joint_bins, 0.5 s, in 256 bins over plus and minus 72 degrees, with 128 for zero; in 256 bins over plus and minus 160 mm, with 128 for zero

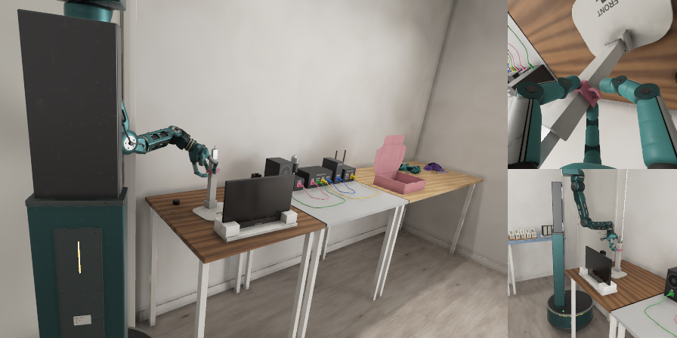R joints 45 12 84 -55 -63 -81, 366 -430 974, 27 -49 -83, 55 78 -28, 33, tips 0 -27 152, 17 10 150, -24 14 152. Torso joints 841. Base. Camera -1034 -208 1408, 92 -29 -27, -27 -96 11

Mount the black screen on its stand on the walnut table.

128 128 130 129 127 127 32 128 128 128 128 128 128 128 128 128 96 128 128 128
